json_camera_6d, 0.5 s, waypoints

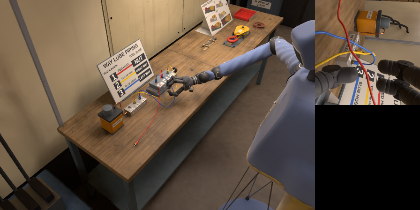R 68 -105 1822, -94 32 -10, -15 -68 -72, 27, tips 0 -26 159, 15 24 160, -15 24 160. Base. Camera 1294, -2 -73 -68
{"arm": {"position": [0.068, -0.105, 1.822], "rotation": [0.298, 0.663, -0.687, -0.153, -0.677, -0.720], "gripper": 0.027, "thumb": [0.000, -0.026, 0.159], "index": [0.015, 0.024, 0.160], "middle": [-0.015, 0.024, 0.160]}, "base": [0.000, 0.000, 0.000]}

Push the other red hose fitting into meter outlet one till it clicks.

{"arm": {"position": [0.012, -0.024, 1.744], "rotation": [0.480, 0.858, -0.184, -0.075, -0.168, -0.983], "gripper": 0.027, "thumb": [0.000, -0.026, 0.159], "index": [0.015, 0.025, 0.160], "middle": [-0.015, 0.024, 0.160]}, "base": [0.000, 0.000, 0.001]}
